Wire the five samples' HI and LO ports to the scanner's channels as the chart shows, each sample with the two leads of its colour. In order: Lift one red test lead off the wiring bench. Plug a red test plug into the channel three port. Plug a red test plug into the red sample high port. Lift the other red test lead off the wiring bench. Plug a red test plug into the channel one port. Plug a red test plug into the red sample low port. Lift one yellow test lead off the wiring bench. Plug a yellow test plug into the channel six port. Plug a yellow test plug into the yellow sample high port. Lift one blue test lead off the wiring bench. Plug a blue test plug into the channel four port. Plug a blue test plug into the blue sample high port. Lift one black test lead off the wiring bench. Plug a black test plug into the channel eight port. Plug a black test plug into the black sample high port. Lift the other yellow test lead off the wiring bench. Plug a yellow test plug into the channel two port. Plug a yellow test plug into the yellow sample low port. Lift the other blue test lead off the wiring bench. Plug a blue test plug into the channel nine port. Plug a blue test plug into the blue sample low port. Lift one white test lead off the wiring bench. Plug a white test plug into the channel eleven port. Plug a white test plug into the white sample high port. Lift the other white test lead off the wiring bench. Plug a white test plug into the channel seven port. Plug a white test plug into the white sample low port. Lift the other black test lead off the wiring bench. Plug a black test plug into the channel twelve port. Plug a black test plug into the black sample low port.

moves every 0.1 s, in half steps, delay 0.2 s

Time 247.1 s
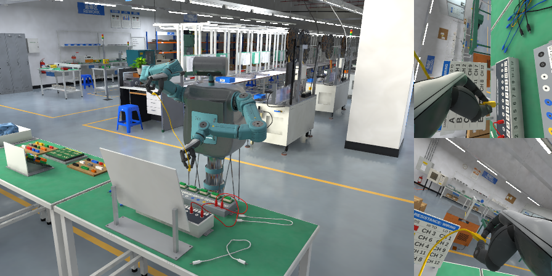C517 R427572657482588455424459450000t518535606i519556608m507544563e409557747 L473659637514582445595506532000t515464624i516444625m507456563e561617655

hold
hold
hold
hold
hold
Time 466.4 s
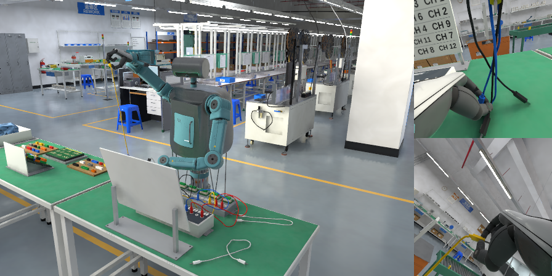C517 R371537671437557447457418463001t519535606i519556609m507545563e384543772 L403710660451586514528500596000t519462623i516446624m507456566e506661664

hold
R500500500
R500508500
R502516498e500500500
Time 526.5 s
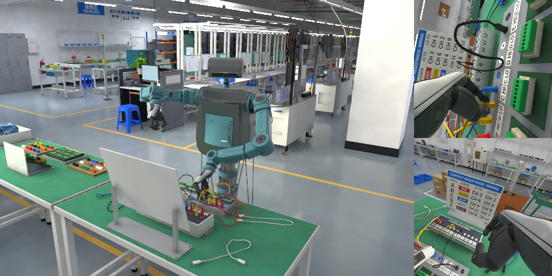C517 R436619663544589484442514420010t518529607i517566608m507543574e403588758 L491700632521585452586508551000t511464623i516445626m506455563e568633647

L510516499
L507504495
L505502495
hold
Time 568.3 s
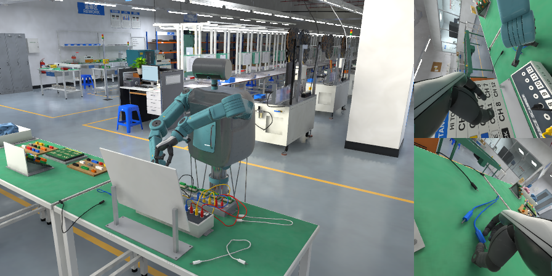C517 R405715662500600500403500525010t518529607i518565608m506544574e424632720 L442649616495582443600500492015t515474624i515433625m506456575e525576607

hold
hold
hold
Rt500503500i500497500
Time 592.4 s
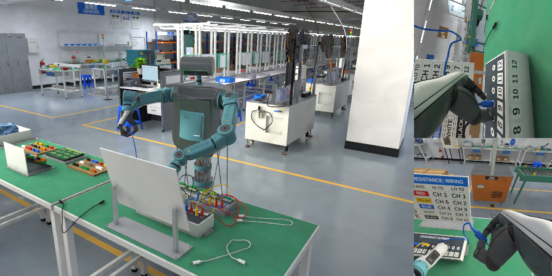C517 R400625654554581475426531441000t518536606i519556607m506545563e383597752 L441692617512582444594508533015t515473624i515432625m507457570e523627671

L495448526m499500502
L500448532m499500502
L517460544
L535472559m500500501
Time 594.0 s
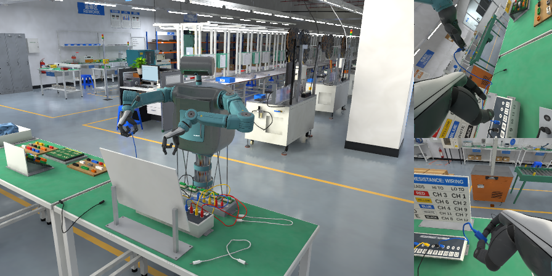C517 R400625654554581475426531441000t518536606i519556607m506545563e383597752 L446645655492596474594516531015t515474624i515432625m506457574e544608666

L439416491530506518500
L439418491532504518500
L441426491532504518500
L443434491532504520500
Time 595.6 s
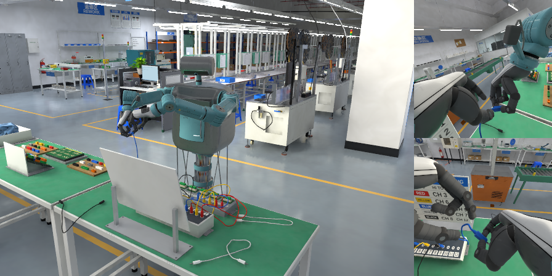C517 R400625654553581475426531441000t517537605i519557607m506545563e383597752 L406610647459584536589528536015t515474624i515432625m506457574e508600668

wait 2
L498508504493506509500
L497514508488512519500
L497518510485516520500
Rt504516491i503484489 L495518509485516520500
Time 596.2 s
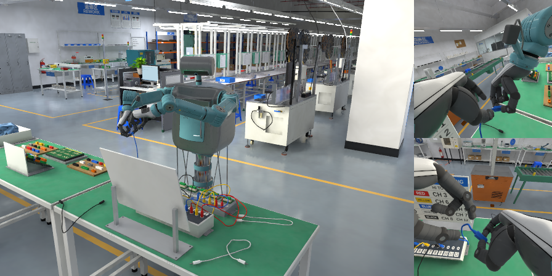C517 R400625654554581475426531441000t517537605i519557607m506545563e383597752 L406611647458584535589531535015t515474624i515432625m506457574e509602667

L493518509487516523500e505532505
L493520509487514521500
L491520509492508513500
L487522510
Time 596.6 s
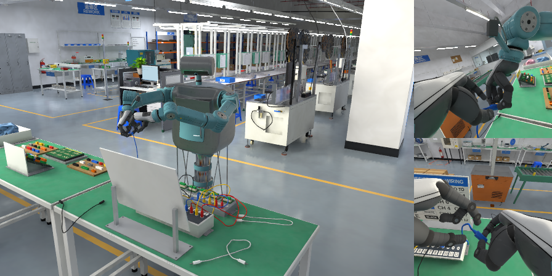C517 R400625654554581475426531441000t518536605i519556607m506545563e383598752 L404614649449580532586547520015t515474624i515432625m506457574e510609668

L487518508
L491514507
L496508502
hold
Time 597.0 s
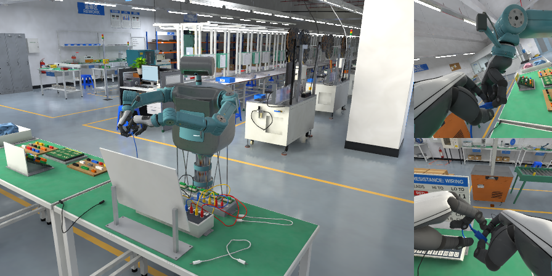C517 R400625654554581475426531441000t518536605i519556607m506545563e383597752 L402618651445578531583553516015t515474624i515432625m506457574e509613669

L500500500
hold
hold
Lt500496500i500504500
hold
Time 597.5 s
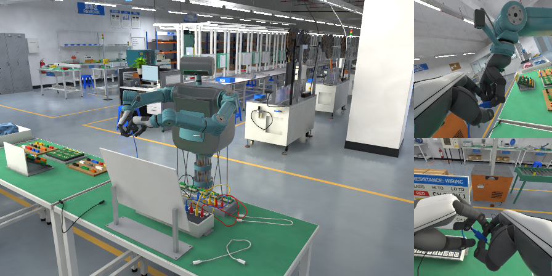C517 R400625654554581475426531441000t518536605i519556607m506545563e383597752 L401619651445578531584553516014t515474624i515432625m506457574e509614670

Li500504500
Lt500497500i500505500
Lt500497500
Lt500497500i500505500
Lt500497500i500505500
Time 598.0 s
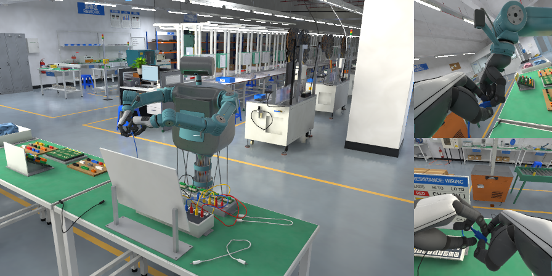C517 R400625654554581475426531441000t518536605i519556607m506545563e383597752 L401619651445578531584553516008t515470624i516436625m506457574e509614670

Lt500497500i501505500
Lt500497500i500502500
Lt500501500
Lt501492497i502511496m500500499
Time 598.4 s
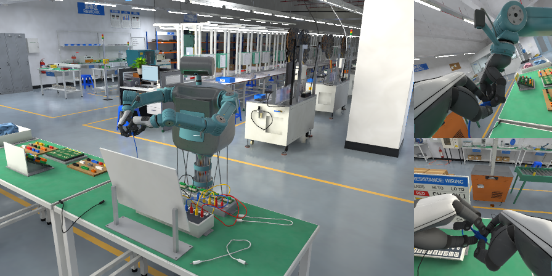C517 R400625654554581475426531441000t518536605i519556607m506545563e383598752 L401619651445578531584553516002t515466624i516442626m506457574e509614670

Lt502482494i504520492m500500497
Lt503475490i505526488
Lm500500497
Lm500500497
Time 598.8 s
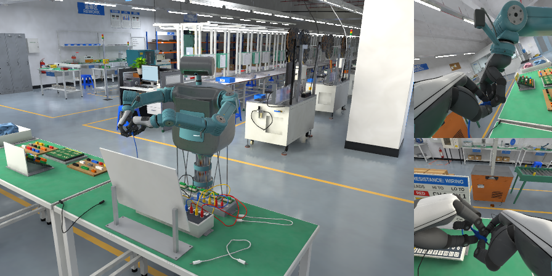C517 R400625654554581475426531441000t518536605i519556607m506545563e383598752 L401619651445578531584553516000t516464624i518443626m506457572e509614670

Lm500500497
Rt503515492 Lm500500497
hold
Lm500500497
Rt502512494i502488492
Rt501504499i501495498 Lm500500497
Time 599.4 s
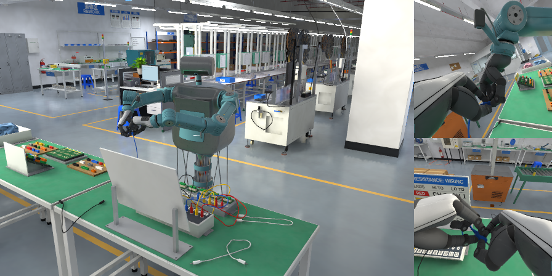C517 R400625654554581475426531441000t519536605i519556607m506545563e383598752 L401619651445578531584553516000t515464624i516443625m506456568e509614670

Rt500499500i499500500
Rt500499500i498501500
Rt500498499i499501499 Lm500499498
Rt500498500i499502499
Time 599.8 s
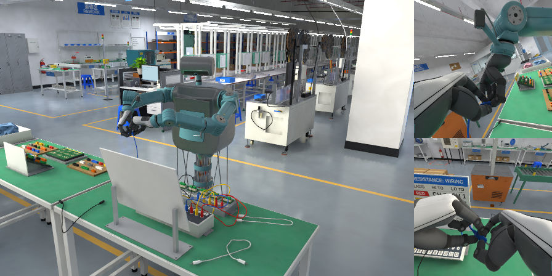C517 R400625654554581475426531441001t518535606i519557608m506545563e383598752 L401619651445578531584553516000t515464624i516443625m506456565e509614670

Rt500494501i499506499m500500502
Rt500493502i499507500m500499506
Rt499496500i499505500
Rt499500500m500500506
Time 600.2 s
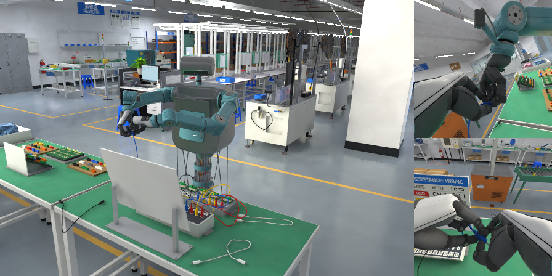C517 R400625654554581475426531441006t518532606i518561607m506545563e383597752 L401619651445578531584553516000t515464624i516443625m506455563e509614670

R500498500m500500506
R494492503t500501500
R489484505m500500503
R481472510
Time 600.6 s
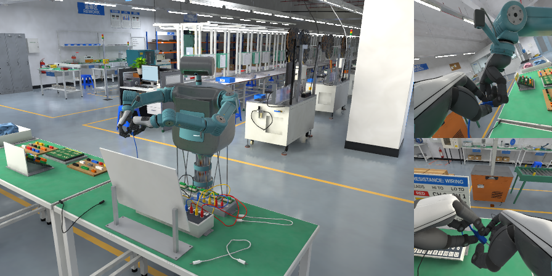C517 R400625654554581475426531441011t517528606i517566607m506544570e383597752 L401619651445578531584553516000t515464624i516443625m506455563e509614670

R476464513 L504500498498500498500
R478466517500498500500 L527500491493496493500
R483476522500496502500 L555500482485494488500
R490486533499492506500 L581504480480492483500
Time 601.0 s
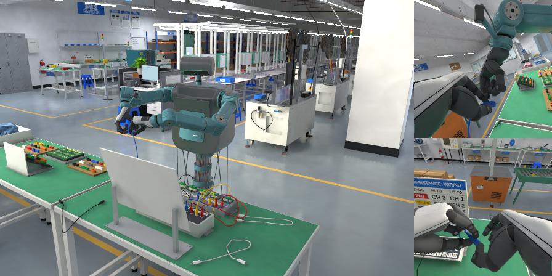C517 R397620656554581475426531441011t517529606i517566607m506544574e382595753 L401619651446578531584552516000t515464624i516443625m506455563e509613669

R495490544499490508500 L597508484478490481500
R496496552499488508500 L604514491478488481500
R498500552497488506500e464506544 L605518497480490479500
R500504552497490506500e466506546 L605524501480490479500
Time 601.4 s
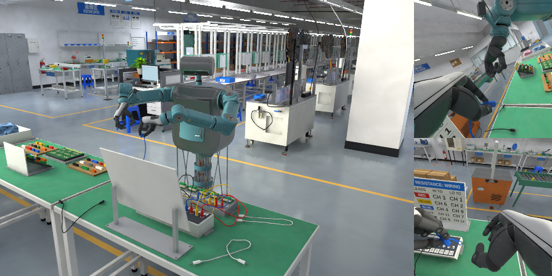C517 R394616663552582477428528437011t517529606i517566607m506544574e376595758 L417621647453587517588545515000t515464624i516444625m506455563e524611666

R500506550499490506500 L602528504480490481500
R502506551500490504500 L600536508480490481500
R502506551500490504500 L598542508480490479500
R502506551499490506500 L594548509478490479500
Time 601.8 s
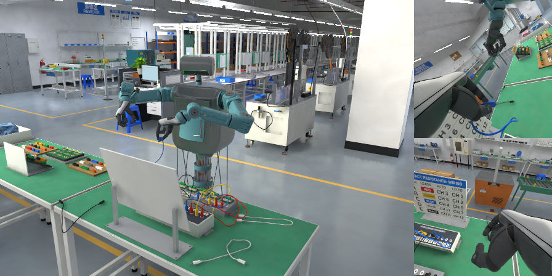C517 R393616672549584478431523432011t517529606i517566607m506544574e369596768 L437625646463593501592536516000t515464624i516444625m506455563e546609666

R502506551499488506500 L589554511478490479500
R504508547497488508500 L585562510478490479500
R503506541497486508500 L579570510477488477500
R503504527499488506500 L571580511475488477500
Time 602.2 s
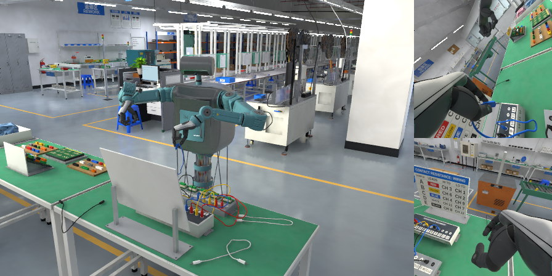C517 R394618685547586481436519426011t517529606i517566607m506544574e365599777 L460636648479596482595524519000t515464624i516444625m506455563e563607672

R500502514500492504500 L561588509475488477500
R502502504500494504500 L546596504475486477500e507520509
R500500500 L532602498473486475500
L517606494475488477500
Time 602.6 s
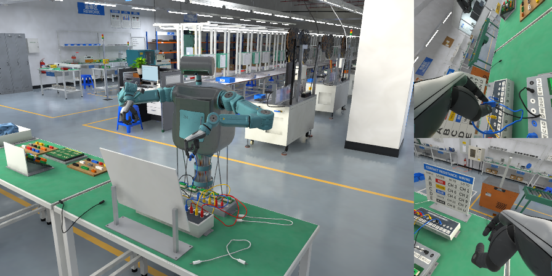C517 R394619691544588483441515421011t517529606i517566607m506544574e362600783 L476652649497593464596513524000t515464624i516444625m506455563e573608678

L503608488476488479500
L488606482484492486500
L477600477
L476582479
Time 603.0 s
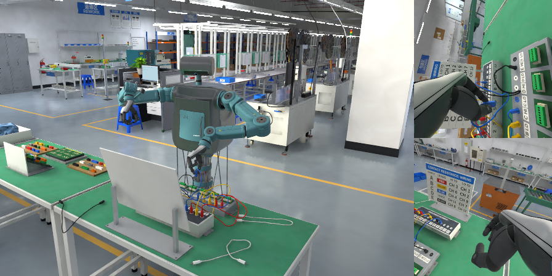C517 R394619691543589484442514420011t517529606i517566607m506544574e362600783 L481674647516584448595502532000t515464624i516444625m506455563e568619677

L480558483
L487530490
hold
hold
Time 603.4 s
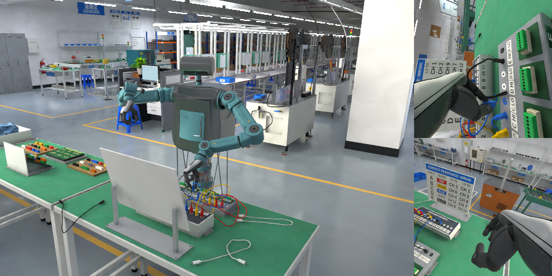C517 R394619691543589484442514420011t517529606i517566607m506544574e362600783 L477691643519582446594500533000t515464624i516444625m506455563e561629678

hold
hold
L498510498
L498518498498500498500
L498516498
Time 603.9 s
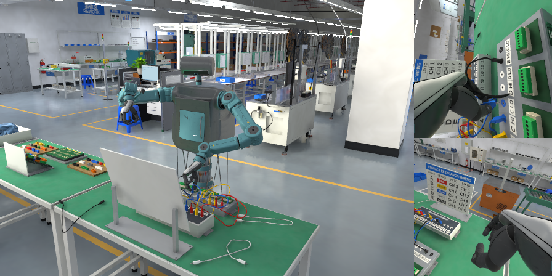C517 R394619691543589484442514420011t517529606i517566607m506544574e362600783 L477693643518582446594500533000t515464624i516444625m506455563e560629678

L498510500
L500508500
L500510500
L500510500
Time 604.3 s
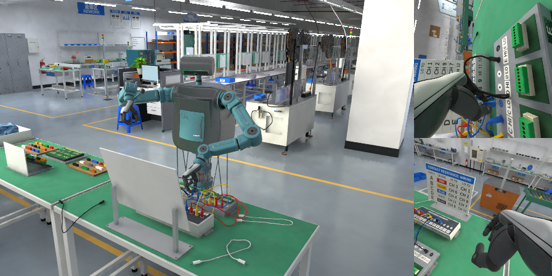C517 R394619691544589484442514420011t517529606i517566607m506544574e362600783 L476695642519582445594500533000t515464624i516444625m506455563e559631679

L500510502e496498498
hold
hold
hold
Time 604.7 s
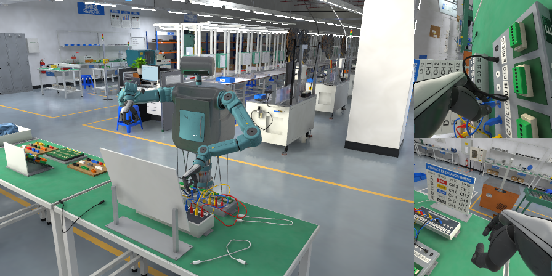C517 R394619691543589484442514420011t517529606i517566607m506544574e362600783 L476696642519581445595500533000t514464624i516444625m506455563e558631678

hold
L502502500
L502496500
L502490498
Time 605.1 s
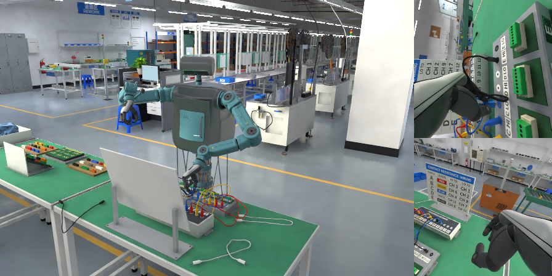C517 R394619691544589484442514420011t517529606i517566607m506544574e362600783 L476697642519581445595500533000t514464623i516444625m506455563e558631678

L502482498
L500482500
L500488500
hold
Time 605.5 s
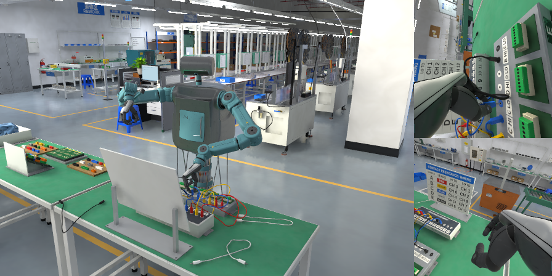C517 R394619691544589484442514420011t517529606i517566607m506544574e362600783 L476695642519582445595500533000t515464624i516444625m506455563e559630678

L500498500
hold
hold
hold
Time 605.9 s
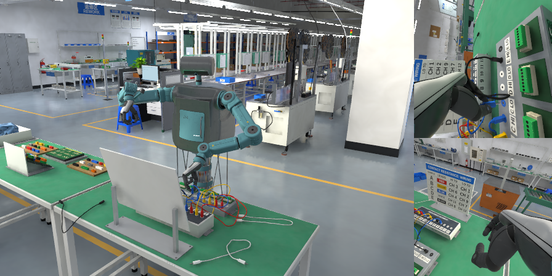C517 R394619691543589484442514420011t517529606i517566607m506544574e362600783 L476693642519582445594500533000t515464624i516444625m506455563e559629678

L502508500499500506500
L504514500497500510500
L504514500497500508500
L502508500
L500508498
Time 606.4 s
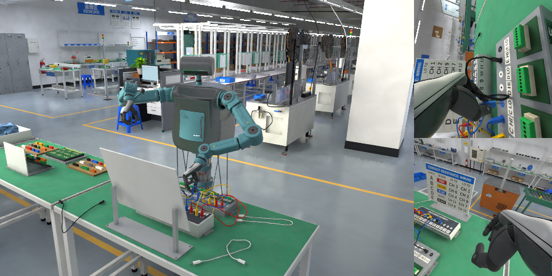C517 R394619691544589484442514420011t517529606i517566607m506544574e362600783 L476694642517582445594502533000t515464624i516444625m506455563e560630679

L500508498
L500510500
L500510502
hold
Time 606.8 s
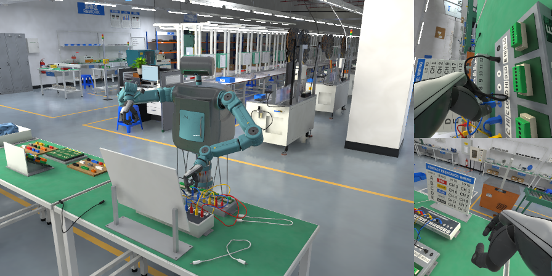C517 R394619691544589484442514420011t517529606i517566607m506544574e362600783 L477696642515582444594505533000t515464624i516444625m506455563e560631679

hold
hold
L502508500t504470486i506531483
L502514500t505469485i507533482
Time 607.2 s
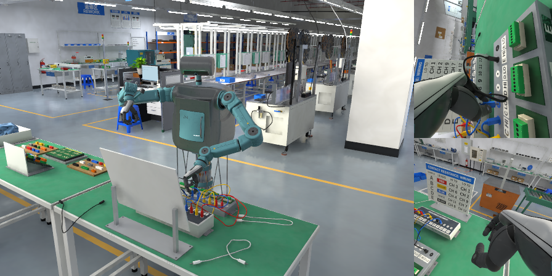C517 R394619691544589484442514420011t517529606i517566607m506544574e362600783 L477697642515581444594505533000t514464624i516444625m506455563e560631680

L504520502
L507524505t506469485
L509524505
L509530505
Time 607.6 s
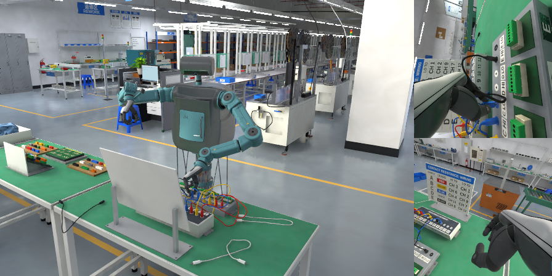C517 R394619691544589484442514420011t517529606i517566607m506544574e362600783 L477698642514581443594506532000t513463623i516444625m506455563e560632680

L511534505
L513532506
L513530506
L512526503
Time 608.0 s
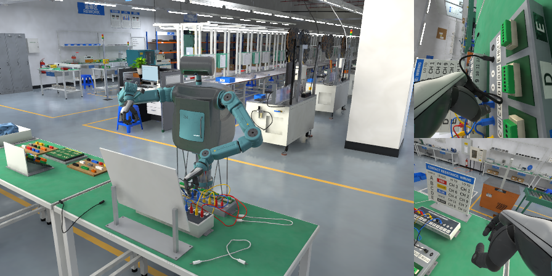C517 R394619691544589484442514420011t517529606i517566607m506544574e362600783 L477701643514581443594507532000t512462623i516443626m506455563e560633681

L506512501
L502500496
L502500496
L502502498502500498500
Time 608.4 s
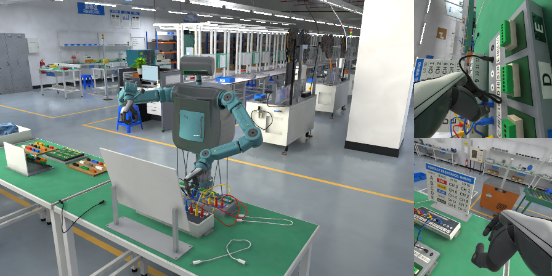C517 R394619691544589484442514420011t517529606i517566607m506544574e362600783 L477701643514581443594506532000t512462623i516442626m506455563e560634681

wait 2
Lt506471486i507535481
Lt505479492i505525488m500500502
Lt503497499i501506497m500500504
Lt503510501i499492499m500502508
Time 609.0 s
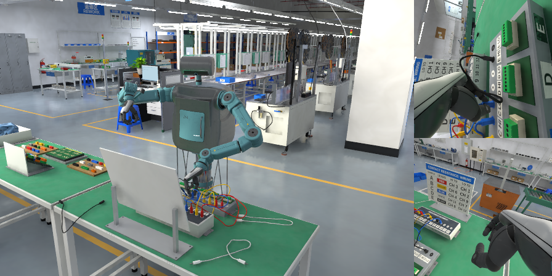C517 R394619691544589484442514420011t517529606i517566607m506544574e362600783 L477700643514582444594505532000t512462623i516443626m506455563e560633681

Lt503512501i499489500m500501509
Lt502513501i499489500
Lt501506501i500492500m500500502
Lt500501501m500500502
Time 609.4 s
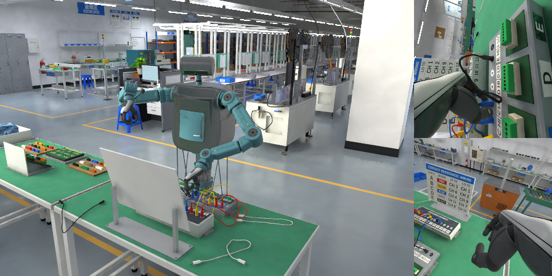C517 R394619691544589484442514420011t517529606i517566607m506544574e362600783 L477701643515582444594505533008t515469624i515437625m506457571e560633681

L500498500t500499500i500498500m500500501
R502504498502496504500 L498488504
R504508497501492508500 L497476508i500501500
R511516491502490514500 L496464514
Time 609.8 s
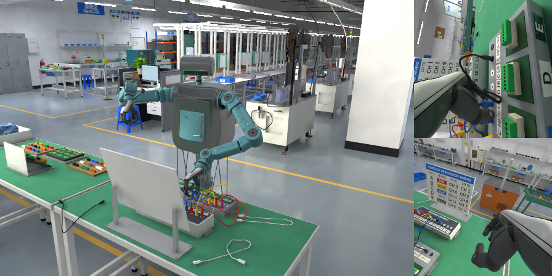C517 R394619691543589484442514420011t517529606i517566607m506544574e362600783 L477700643515582445594505533017t515475625i515429625m506457574e560633681

R518526488502488516500 L498456516i500503500
R524536483502486516500 L510444513e519470490
R528544481502486516500e511506475 L523434511500498500500e529458491
R531550480502486516500 L523420513504490502500i500502500
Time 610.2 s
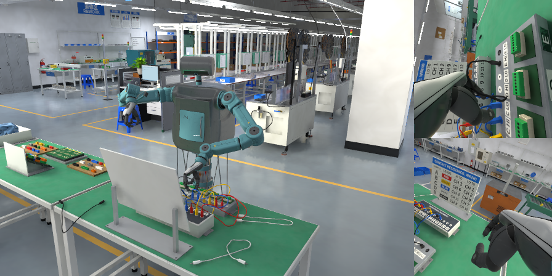C517 R397623689535593489448510415011t517529606i517566607m506544574e364600780 L477692646515582445594505532016t515474624i515430625m506457574e562631680

R533550478502486516500 L510410517507482507500
R533554480502488514500 L491412521511476511500
R531552478502490514500 L475420519512470514500
R531552478502488514500 L462432517512468514500
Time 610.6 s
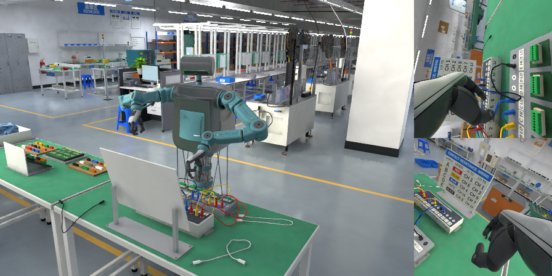C517 R403634685525597494456506411011t517529606i517566607m506544574e366602774 L480675649516584449591507541015t515474624i516432625m506457574e567623678

R533550478502488514500 L452440514512466514500
R531548480502488514500 L448450512512466514500e420514476
R528546481502486516500 L449458508514468514500
R524540485502486518500 L451466502514468514500
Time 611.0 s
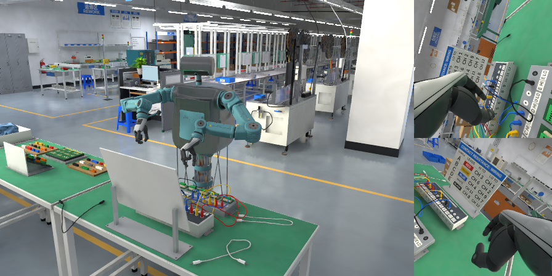C517 R408643681516599497462503408011t517529606i517566607m506544574e371606767 L473663652518590459580511559015t515474624i516433625m506457574e557624674

R520528488502486516500 L456474497512466514500
R511516493501488512500 L463480491512466514500
R506508497501492510500 L469484486512468514500
L478488483512468514500
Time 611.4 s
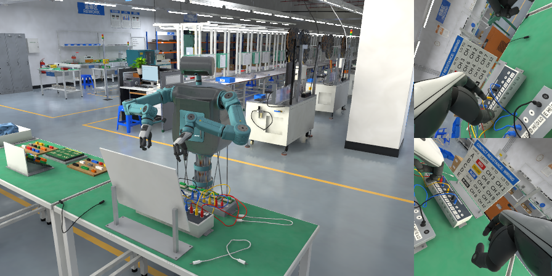C517 R413651678504600500471501404011t517529606i517566607m506544574e375608762 L463655654516595473562512578015t515474624i516433625m506457574e541627671

L484492480512468514500
L493496477512468514500
L499498478512468514500
L505500478512468514500
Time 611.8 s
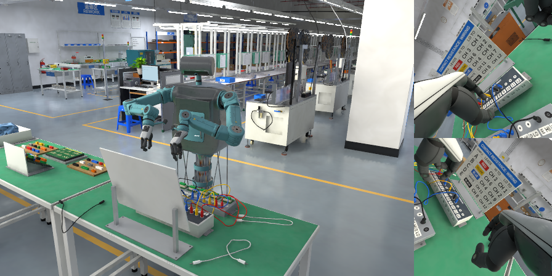C517 R414652677500600500475500403011t517529606i517566607m506544574e376608760 L458653650511599487538508592015t515474624i516433625m506457574e532628671

L506500481510468513500
L505500489509474511500
L503500494507482509500
L502500498503490504500
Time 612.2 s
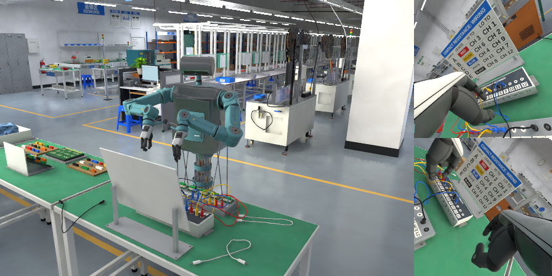C517 R414652677500600500475500403011t517529606i517566607m506544574e376608760 L458652646503600498515502599015t515474624i516433625m506457574e530630672

hold
hold
hold
B501502502
B502509508
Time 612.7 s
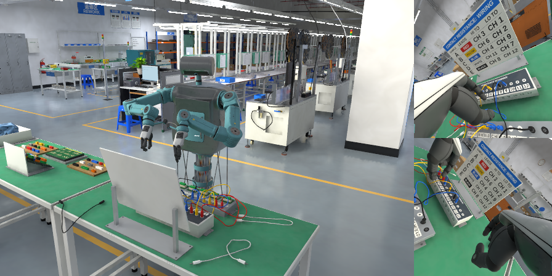C517 R414652677500600500475500403011t517529606i517566607m506544574e376608760 L459652646500600500509500600015t515474624i516433625m506457574e529630673

L500500498 B505520517
B507531527
B509540535
B511547542
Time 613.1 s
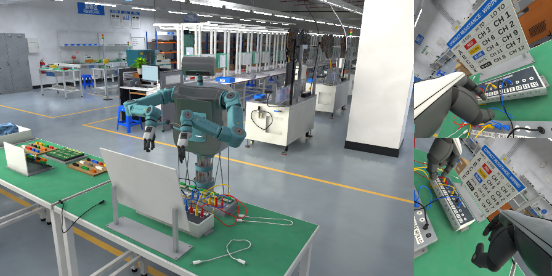C517 R421652671500600500478500402011t517529606i517566607m506544574e380608754 L467652641500600500505500600015t515474624i516433625m506457574e535630670

B512554548
B513559552
B513563555
B513564557
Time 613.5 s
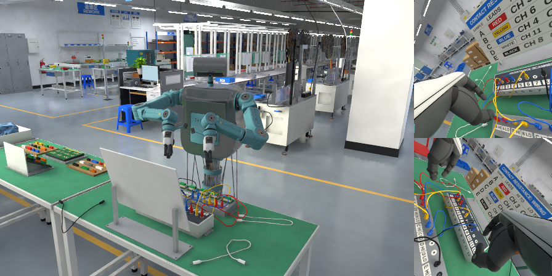C517 R452652646500600500491500400011t517529606i517566607m506544574e398608726 L502652623500600500492500600015t515474624i516433625m506457574e563630662

B513564557
B513563556
B513560553
B512555548
